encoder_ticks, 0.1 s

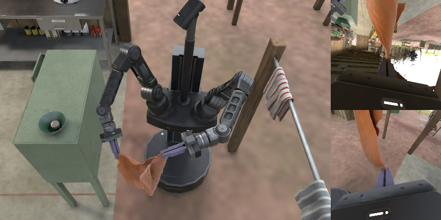R joints 23 -9 -11 129 53 37 -137, 487 -320 1076, 69 37 -62, 68 -63 38, 3. L joints -8 15 10 84 61 44 88, 608 -55 1402, 44 -89 -12, 90 43 10, 3. Torso joints 589. Camera 1128 2 2424, -59 -6 -81, -13 99 1
2307,1950,1920,3516,2648,2473,487,3,1960,2215,2160,3008,2745,2553,3046,3,589

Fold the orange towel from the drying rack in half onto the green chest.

2341,1841,1927,3550,2569,2462,569,0,1945,2203,2165,3033,2757,2530,3107,0,589
